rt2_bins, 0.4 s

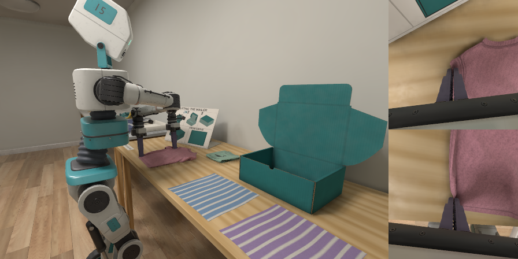R 247 111 14, 0 -10 -100, 2 -100 10, 3. L 494 146 15, 1 -14 -99, 2 -99 14, 4. Base. Camera -98 -1043 405, 52 83 -20, 84 -54 0

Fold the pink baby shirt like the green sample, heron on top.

0 128 127 129 132 129 128 249 128 127 132 133 129 128 255 128 128 128
